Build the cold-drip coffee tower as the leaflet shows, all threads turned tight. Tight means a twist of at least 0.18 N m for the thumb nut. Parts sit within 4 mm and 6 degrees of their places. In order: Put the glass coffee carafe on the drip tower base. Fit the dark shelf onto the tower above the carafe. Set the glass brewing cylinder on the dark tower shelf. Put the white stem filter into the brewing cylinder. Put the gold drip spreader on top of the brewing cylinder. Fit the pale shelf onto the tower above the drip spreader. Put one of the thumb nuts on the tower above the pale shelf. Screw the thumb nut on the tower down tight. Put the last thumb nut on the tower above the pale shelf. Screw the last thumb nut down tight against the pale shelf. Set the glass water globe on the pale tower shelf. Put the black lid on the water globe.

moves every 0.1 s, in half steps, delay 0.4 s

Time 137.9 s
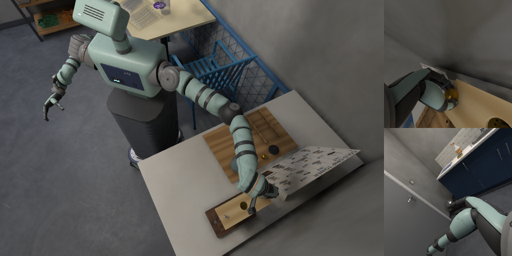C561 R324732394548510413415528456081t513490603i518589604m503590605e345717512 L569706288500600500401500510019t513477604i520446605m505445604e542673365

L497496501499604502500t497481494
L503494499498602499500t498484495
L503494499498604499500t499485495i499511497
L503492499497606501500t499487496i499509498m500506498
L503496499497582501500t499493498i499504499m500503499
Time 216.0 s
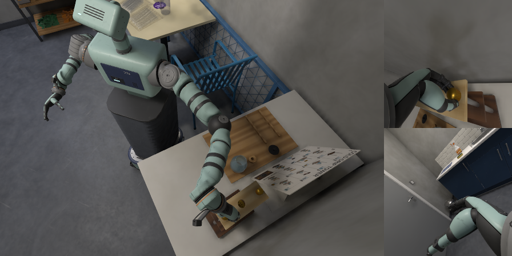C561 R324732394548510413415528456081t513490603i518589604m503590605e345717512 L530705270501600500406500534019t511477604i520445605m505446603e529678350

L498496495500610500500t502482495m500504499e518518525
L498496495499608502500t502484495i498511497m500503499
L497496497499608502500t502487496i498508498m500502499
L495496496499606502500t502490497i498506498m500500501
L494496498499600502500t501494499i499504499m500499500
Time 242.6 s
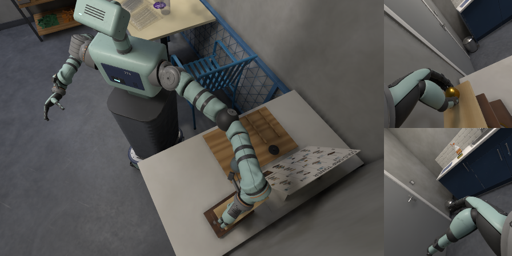C561 R324732394548510413415528456081t513490603i518589604m503590605e345717512 L530706270501600501567499574019t514475604i520444605m505445604e533678354

Lm500508497
L497496501t499482494
L496496500
hold
hold
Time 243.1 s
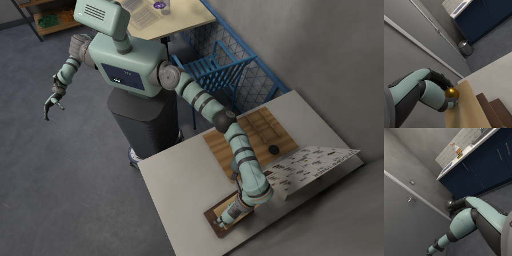C561 R325732394548510413414528456081t513490603i518589604m503590605e345717512 L530706270500600501568499573019t513475604i520444605m505444604e532678353

L496496498497504501500t500487496i499506499m500506498
L498496499500498500500t500495499i500502500m500502500
L498496499500458500500t500501500i500499500m500499500
L498496499500416500500t500501500i500498500m500498500
L497496503500398500500t500501500i500497500m500497500
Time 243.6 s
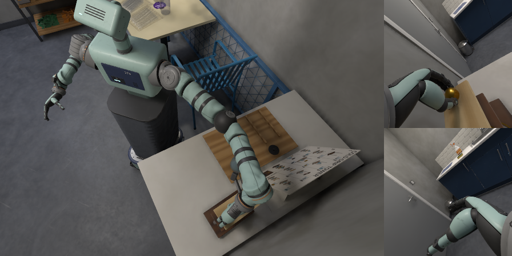C561 R325732394548510413414527456081t513490603i518589604m503590605e345717512 L530706269500600500569500573019t512476604i520444605m506445604e532678353

L497498503498396499500m500498500
L497498503498394499500i500499500
L496496500499392502500i500501500
L496496498499394502500t501502500i500501500
L500496500498394499500t501497500i500502500m500502500
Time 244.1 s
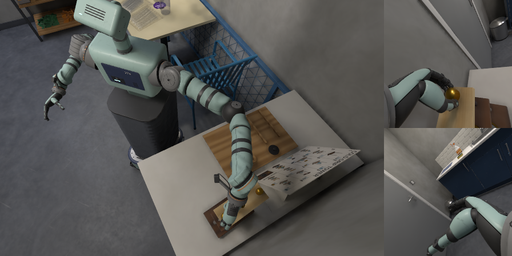C561 R325732394548510413414527456081t513490603i518589604m503590605e345717512 L530706269501600501503499600024t511479604i520442605m506442605e541673364

L500496500499392497500t501496499i500501500m500501500
L499494502501398498500t502484496i499506499m499506499
L497494501501436498500t504472490i498512497m499511496
L497494501501482498500t505469487i498513496m499513495
L501496503502538501500t505471488i498513496m500513495
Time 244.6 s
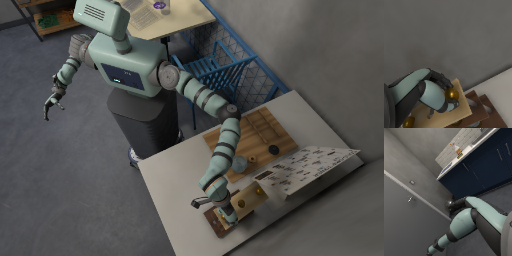C561 R324732394548510413414528456081t513490603i518589604m503590605e346717512 L530706269500600500416500555023t512479604i520443605m506443605e532674353

L503496503501584503500t505475490i499512496m500512495
L503496503501604503500t504478492i499510497m500511496
L502496501502608501500t503481494i499508498m500508497
L500496500500608500500t502485495i499506498m500506498
L500496500499608502500t501488497i499505499m500504499
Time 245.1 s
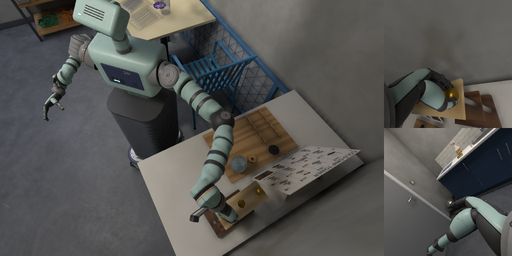C561 R324732394548510413415528456081t513490603i518589604m503590605e345717512 L529706269500600500418500557018t511475604i520445605m505444605e533674354

L500496500499608502500t501490497i499504499m500503499
L498496499499608502500t501491498
L499496497499606502500t500492498i499504499
L499496497499600502500t500494498i500503499m500502499
L496496500500566500500t499497499i500501500m500501500
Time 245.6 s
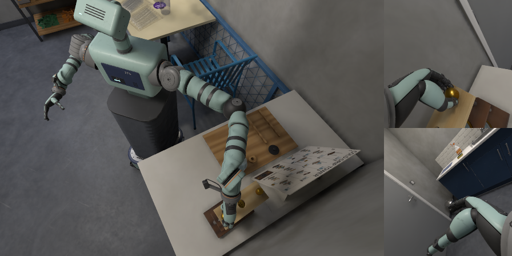C561 R325732394548510413415527456081t513490603i518589604m503590605e345717512 L530706270501600501507499600019t512476604i520444605m505444605e541674364

L496496500500520500500t499500500i500499500m500499500
L499496502501462498500t499500500i500498500m500498500
L498496504501414498500t499500500i500497500m500497500e557480560
L498496506500396500500t499501499i500497500m500496500
L497496503499394502500t500498500i500502501m500502501
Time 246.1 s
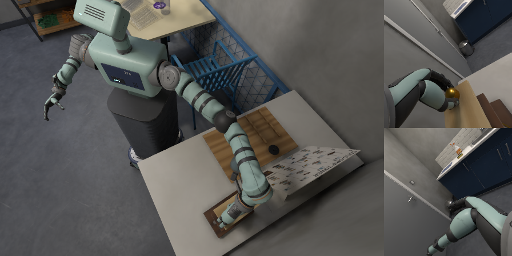C561 R324732394548510413415528456081t513490603i518589604m503590605e345717512 L530706269500600500568500573021t513478605i520444605m505445605e532678353

L496498500499394502500t501495499i500501500m500501500
L496496498497400501500t502484496i499507498m500507498
L498494499498436499500t503475491i499511496m500510495
L500494500498482499500t503477492m500510496
L500496500500538500500t504477492
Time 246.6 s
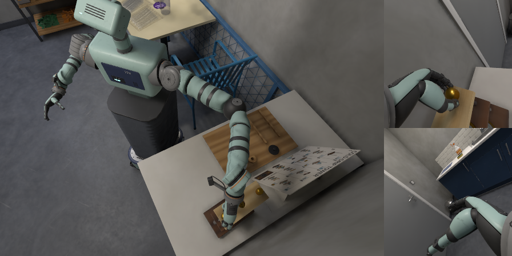C561 R325732394548510413414527456081t513490603i518589604m503590605e345717512 L530706270500600501482499598023t512478604i520442606m505443605e541671363

L500496500502584501500
L500494500501604503500t503478492i499508498
L500494500499606502500t503480493i499507498m500508497
L499494497499608502500t502483494i498507499m500507498
L496494498499600502500t501484495i498506499m500506498
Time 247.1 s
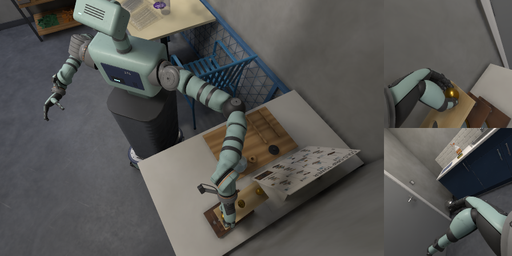C561 R324732394548510413415528456081t513490603i518589604m503590605e345717512 L530706270501600501486499599018t512475604i520445604m505444604e541671364

L494496500497562501500t500486495m500505498
L494496500500522500500t499487496i499505498m500504498
Lt499488496m500503499
Lt498488497i500503499m500502500
L496494500499500502500t499491498
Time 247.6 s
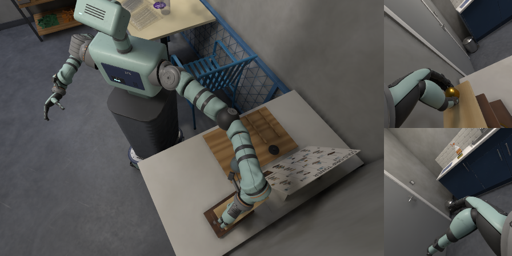C561 R325732394548510413415528456081t513490603i518589604m503590605e345717512 L530706269500600500567500575019t514476604i520444605m505445604e533678354

Lt500497499i500501500m500501499
Lt501500500i499500500m500500499
Lt501501500i500499500m500499500
L497496501t501501500i500498500m500498500
Lt500501499i500497500m500497500
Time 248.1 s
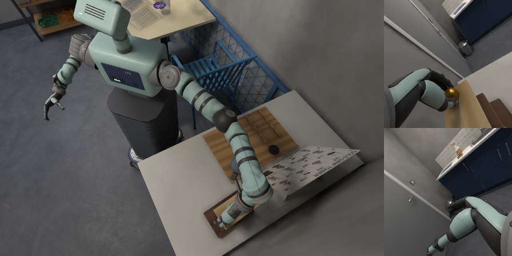C561 R325732394548510413414527456081t513490603i518589604m503590605e345717512 L530706269500600500568500573020t513477605i520444605m505444605e532678353

Lt500502499
Li500499500
hold
L498496504500504500500t500501500
L498496504500500500500i500499500m500499500
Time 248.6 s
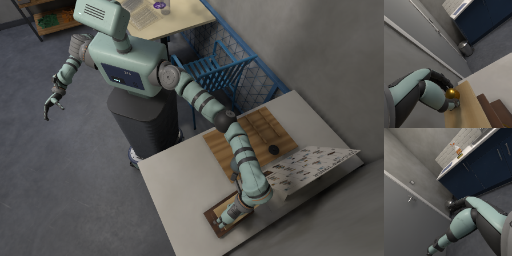C561 R324732394548510413414528456081t513490603i518589604m503590605e345717512 L530706269500600500568500573026t514480604i519441605m505441604e532678353

L501496503501464498500t499501501m500499501
L501496503501428498500
L498496504498414499500m500499501
L498496504497412501500
L497496503499412502500
L497496501500412500500
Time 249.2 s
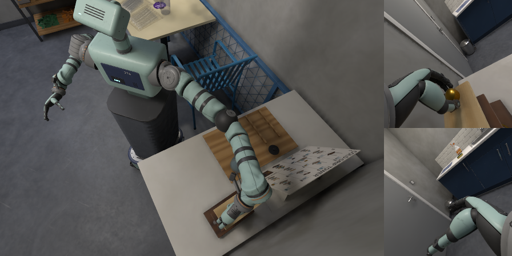C561 R324732394548510413415528456081t513490603i518589604m503590605e345717512 L530706269501600501554499584029t513482604i520440605m505440605e538677359

L498496499500412500500
L498496499497410501500
L498496499498410499500
L499496502500410500500
L499496502500410500500
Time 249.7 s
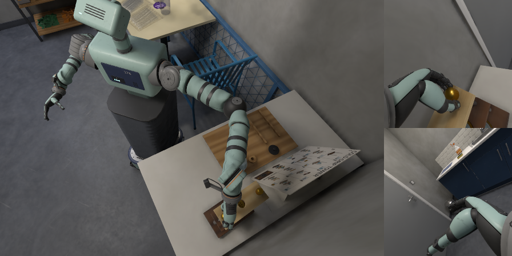C561 R324732394548510413414528456081t513490603i518589604m503590605e345717512 L530706270501600501473499596029t513482605i520440605m505440605e540671362

L497496501501418498500t500496500i500501501m500503500
L497496503501452498500t500494500i500503501m500505500
L497496503t500494500i500504500m500505500
L500496504502498501500t500494500i500506500m500505500
L500496504502498501500t500494498i500504499m500503499
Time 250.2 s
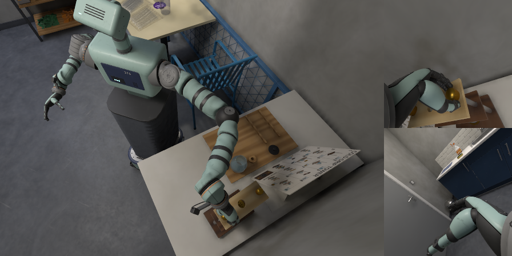C561 R324732394548510413414528456081t513490603i518589604m503590605e345717512 L530706269500600499410500543029t513482605i520440605m505440605e528673350

L499498502500500500500t502480493i499510497m500510496
Lt503468485i498515494m499516492
Lt503468484i498515494
L501496503500504500500t503467484i498517494m499517492
L501496503499532502500t503467484m500517492
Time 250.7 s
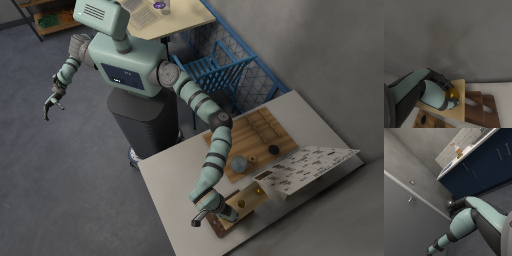C561 R324732394548510413414528456081t513490603i518589604m503590605e345717512 L530706269500600500405500530020t513477605i520444606m505444606e526673348

L501496503499566502500
L501496503500582500500t504469485i497515494m499516493
L501496503500580500500t504471487i497513495m499515494
L501494503500550500500t503474489i497512496m499513495
Lt502476490i498511496m500512495
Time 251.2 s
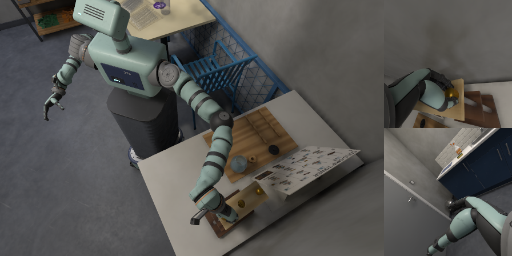C561 R324732394548510413415528456081t513490603i518589604m503590605e345717512 L529706269500600500411500546017t513475604i521446605m506445605e532673353

Lt501477491m499511495
Li498511497
Lt500483495i499508498m500508497
Lt500494498i500503499m501503499
L500496500500502500500t500501500i500499500m501499500
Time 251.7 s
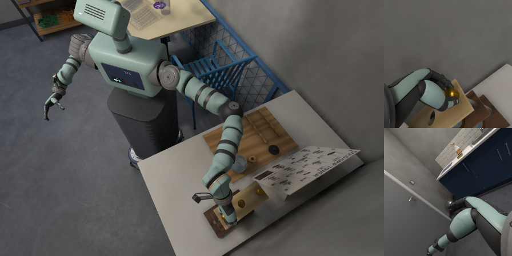C561 R324732394548510413414528456081t513490603i518589604m503590605e345717512 L530706269501600500441500581018t514476604i520446605m505445605e538672359

L499496502t500501500m500499500
Lt500501500i500498500m500498500
Lt500501500i500497500m500498500
L499496502t500505500i500494500m500495500
Lt499505500i500495500
Lt499503500i500498500m500498500
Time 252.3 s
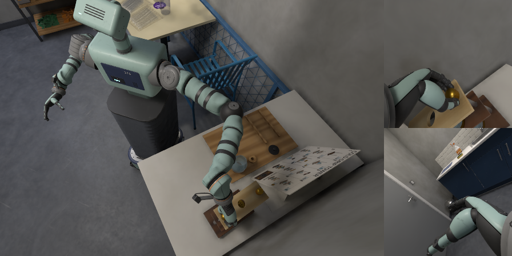C561 R324732394548510413415528456081t513490603i518589604m503590605e345717512 L530706269500600500442500581022t514478605i520444605m505443605e538672359

hold
hold
L499496502500502500500
L499496502500498500500
L499496502500466500500
L499498502500432500500
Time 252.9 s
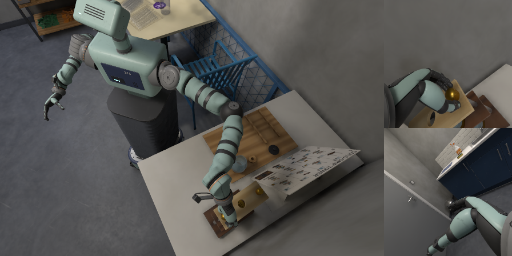C561 R324732394548510413415528456081t513490603i518589604m503590605e345717512 L530706269500600500442500581030t513483605i520439605m505439605e538672359

L497498501500416500500
L497496501499418497500t500496500i500502500m500503500
L497494501499452497500t500494500i500505500m500505500
Lt500494500
L500496504500498500500t500495500i500505500m500505500
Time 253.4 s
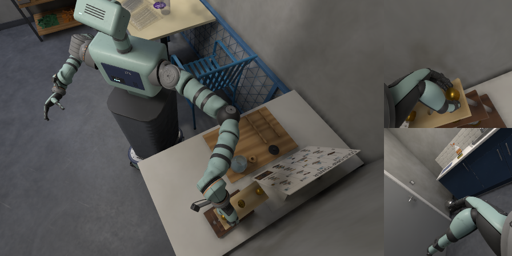C561 R325732394548510413414528456081t513490603i518589604m503590605e345717512 L530706269499600500414499550030t513483605i520440605m505440605e531673352

L500496504500498500500t500495500i500505500m501500500
Lt500489497i499505499m500505498
L499498502500502500500t502477491i498510496m500511495
L499496502500500500500t502476490i498511496m499512495
L501496503500502500500t502477491i498512496m499513495
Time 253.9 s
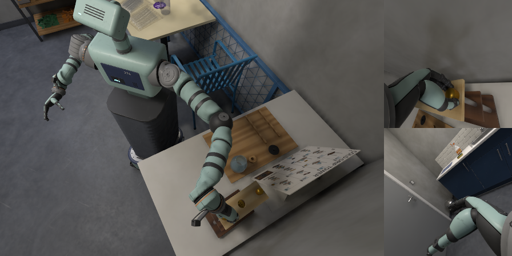C561 R325732394548510413414528456081t513490603i518589604m503590605e345717512 L530706269500600500405500530021t513477605i520445606m505444606e527673348

L501496503500534500500t502477491
L501496503500568500500t502476491i498513496m500513495
L501496503500582500500t501475490
L501496503500578500500t501473488i498514495m501513494
L499494502500550500500t500471487i498515495m500513494
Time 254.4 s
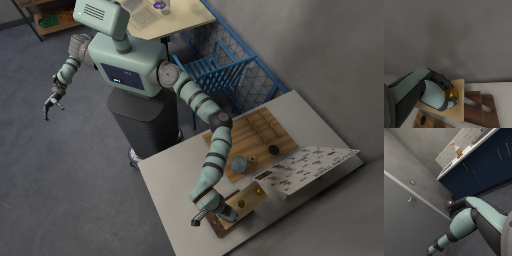C561 R324732394548510413415528456081t513490603i518589604m503590605e345717512 L529706269500600500409500541017t514475604i520445605m504445605e529674350

hold
Lt498472488i498515495m500513495
Lt497473488i498514495m501512495
Lt497480493i498510497m500509497
Lt499493498i499504499m500503499
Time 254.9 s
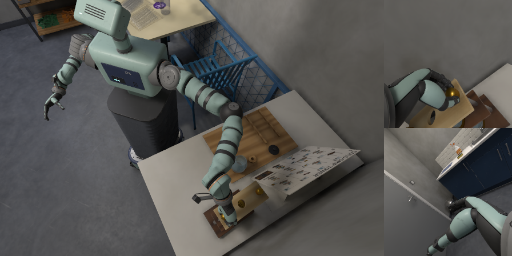C561 R325732394548510413414527456081t513490603i518589604m503590605e345717512 L530706270501600501441500581017t517475604i520445605m504446605e537672359

Lt500501500i500499500m499500500
Lt500501500i500499500m500499500
Lt500501500i500498500m500498500
Lt500501500i500498500m500497500
Lt499505500i500495500m500495500
Lt497505500i500496500m501495500
Lt497504500m501497500
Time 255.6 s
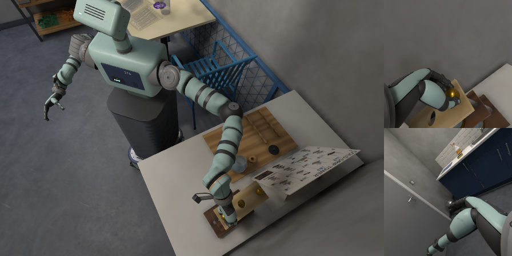C561 R325732394548510413414528456081t513490603i518589604m503590605e345717512 L530706269501600501441500581021t517478605i520444605m504444606e537672359

Lt497501500
hold
L499498502499504502500
L499498502499500502500
L499496502500466500500
L499496502500430500500
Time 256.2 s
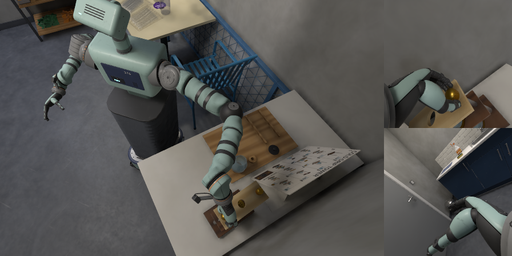C561 R324732394548510413414528456081t513490603i518589604m503590605e345717512 L529706269501600501441500581031t514482605i520439605m505439606e537672359

L497496501499416497500
L497496501499418497500
L497494501499448497500
hold
hold
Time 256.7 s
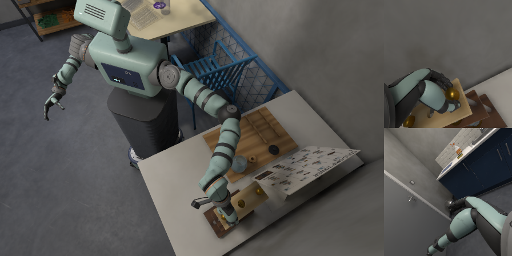C561 R325732394548510413414527456081t513490603i518589604m503590605e345717512 L530706270499600500418499557030t513482605i520439605m505439606e531674352

hold
hold
hold
L499498502
L501500503
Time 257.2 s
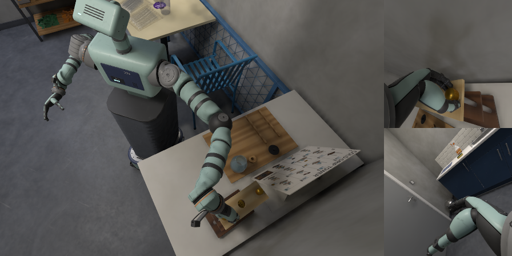C561 R324732394548510413415528456081t513490603i518589604m503590605e345717512 L529706269500600500404500530030t513482605i520439605m505439606e526674348

L501498503
hold
hold
hold
L501496503500502500500t499494500i500505500m500506500
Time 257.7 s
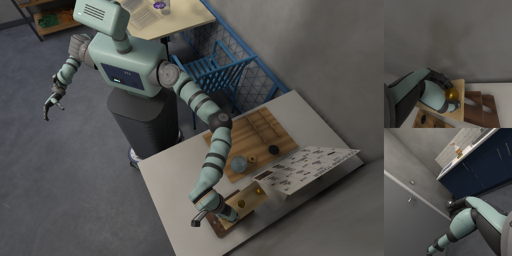C561 R324732394548510413415528456081t513490603i518589604m503590605e345717512 L530707269501600500405501530030t513482605i520439605m505439606e526674348

L501496503500504500500
L501496503500500500500t500494500i500505500
Lt500499500i500506500m500505500
Lt501492498i499503499m500504498
L499496502500502500500t502478492i498509497m500510495
L499496502500500500500t504466484i498515494m500515492
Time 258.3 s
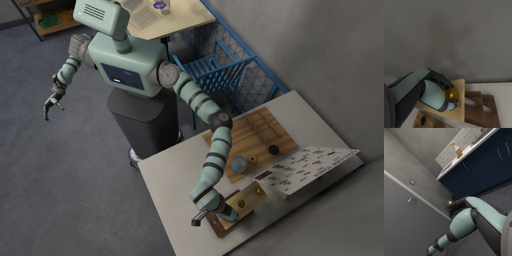C561 R324732394548510413415528456081t513490603i518589604m503590605e345717512 L530706269501600500405501531022t513479605i520443605m505444606e527674348

L501496503500502500500t504466484m500515492
L501496503500534500500t504466483i498517493m499517492e527492524
L502496501499568502500t503466484i497516494
L502496501499582502500t501469485i497515494m499516493
L502496501500580500500t498471487i497515495m501513494
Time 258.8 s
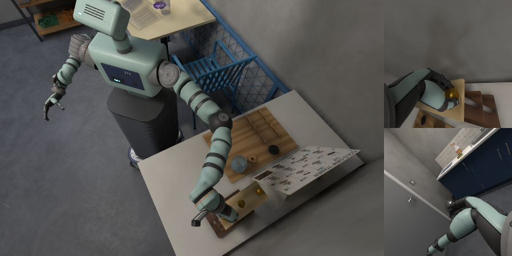C561 R324732394548510413415528456081t513490603i518589604m503590605e345717512 L530707269501600500405500531017t514476604i521446605m506446605e527674348

L502494501500550500500t495474489i498513496m502511495
L500494500498518499500t492475490
Lt490477491i499512496m501509496
Lt489478491i498511496m500508496
Lt496484495i499508498m500506498
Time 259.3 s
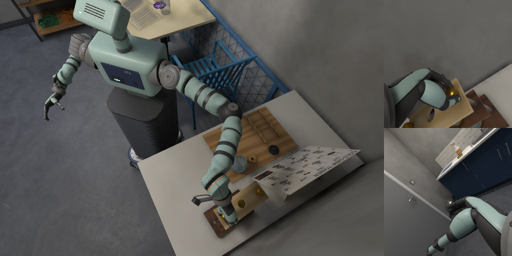C561 R325732394548510413414527456081t513490603i518589604m503590605e345717512 L530707270500600500440500580016t521475604i520446605m504448605e537672359

Lt500494498i499503499m500502499
Lt504500500i500499500m500499500
Lt503500500
Lt502501500i500498500m500498500
Lt502501500i500498500m500497500
Lt500504499i500495500m500494500
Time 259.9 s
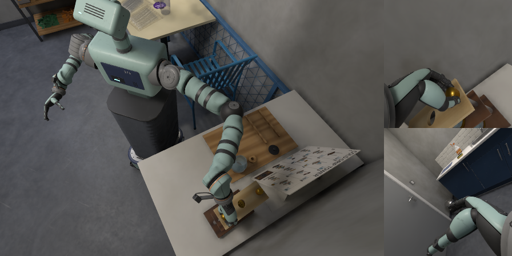C561 R324732394548510413415528456081t513490603i518589604m503590605e345717512 L530706270501600500441501581018t518477604i520445605m504448605e538672360

Lt496504500i500496500m501494500
Lt494503500
Lt494501500
Lt496500500
L498496504500504500500t497500500
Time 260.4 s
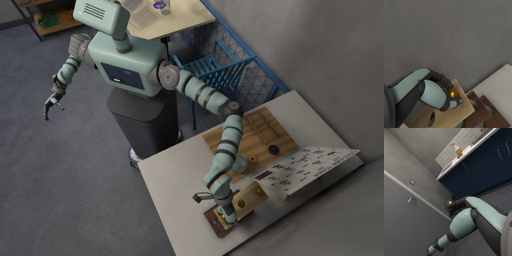C561 R324732394548510413414528456081t513490603i518589604m503590605e345717512 L530706269501600500442501581028t520481604i520440605m505442605e538672360

L497496503502500501500t498500500
L497496503502466501500
L499498502500430500500
L498496499498416499500
L497496501499418497500
